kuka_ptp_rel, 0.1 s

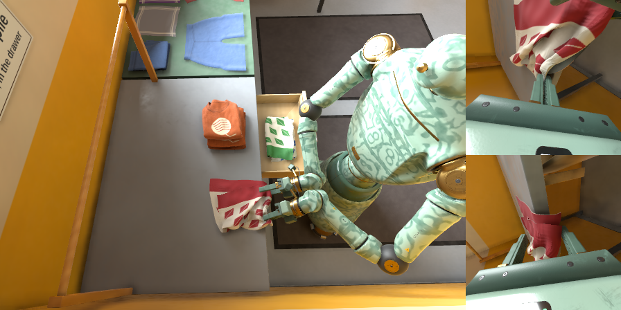R joints 52 -1 -94 73 8 -101 44, 536 34 798, 92 -12 -38, -38 5 -92, 65. L joints 44 34 -67 105 19 -78 -4, 563 149 831, 79 -2 -61, -60 14 -79, 4. Torso joints 312. Base. Camera 737 320 1896, -9 -40 -91, -97 24 -1

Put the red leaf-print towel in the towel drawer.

R: PTP_REL {A1 -0.24, A2 0.41, A3 0.48, A4 1.40, A5 0.18, A6 -1.04, A7 -0.30}
R: GRIP(58.4)
L: PTP_REL {A1 0.01, A2 -0.01, A3 -0.01, A4 -0.05, A5 0.01, A6 0.03, A7 -0.02}
L: GRIP(0.0)
